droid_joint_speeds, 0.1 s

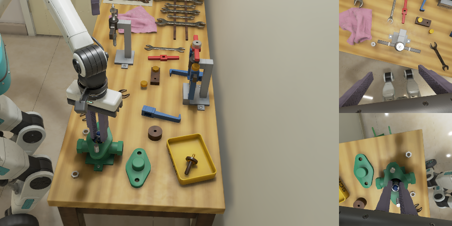R joints 139 -11 123 112 47 60 -124, 348 -449 89, 0 0 -100, -77 64 0, 20. L joints 126 7 -97 72 125 -98 66, 441 -4 237, 0 0 -100, 0 -100 0, 128. Torso joints 287. Base. Camera 249 -1085 863, 30 62 -73, 93 -36 7

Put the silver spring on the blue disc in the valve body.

[0.00, 0.00, 0.00, 0.00, 0.00, 0.00, 0.00, 0.76, 0.00, 0.00, 0.00, 0.00, 0.00, 0.00, 0.00, 0.00, 0.000, 0.000, 0.000, 0.00]
